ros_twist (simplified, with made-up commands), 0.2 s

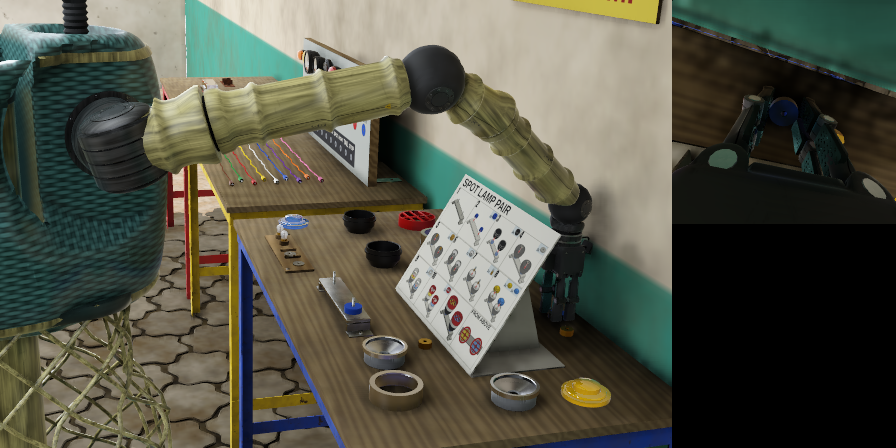R 936 -362 21, 0 0 -100, -23 -97 0, 36. Base. Camera -313 -1633 751, 46 83 -31, 88 -48 3

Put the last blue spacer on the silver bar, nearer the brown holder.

twist: {linear: {x: -0.002, y: 0.002, z: -0.001}, angular: {x: 0.00, y: 0.00, z: 0.00}}
gripper: {position: 0.030}
cmd_vel: {linear: {x: 0.000, y: 0.000}, angular: {z: 0.00}}
